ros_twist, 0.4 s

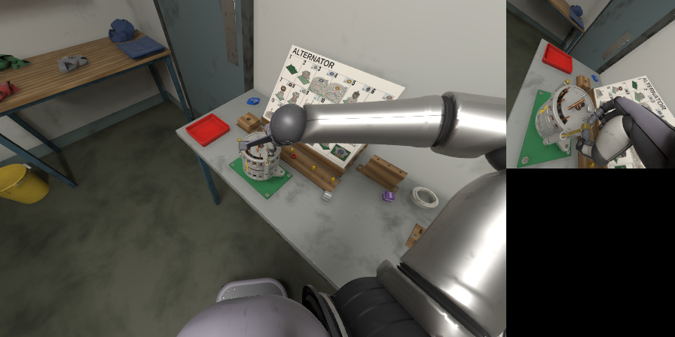R 470 -90 215, 0 0 -100, 100 -4 0, 3, tips 15 27 90, 15 48 92, 6 38 53, -9 36 47. Base. Head -6 54. Camera 123 -9 612, 58 -6 -81, -10 -100 0

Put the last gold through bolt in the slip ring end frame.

twist: {linear: {x: 0.001, y: 0.000, z: -0.025}, angular: {x: 0.00, y: 0.00, z: 0.00}}
gripper: {position: 0.000}
thumb: {thumb_x: -0.002, thumb_y: -0.002, thumb_z: 0.000}
index: {index_x: 0.000, index_y: -0.001, index_z: -0.004}
middle: {middle_x: 0.000, middle_y: 0.000, middle_z: 0.000}
ring: {ring_x: 0.000, ring_y: 0.000, ring_z: 0.000}
cmd_vel: {linear: {x: 0.000, y: 0.000}, angular: {z: 0.000}}
head: {pan: 0.00, tilt: 0.00}
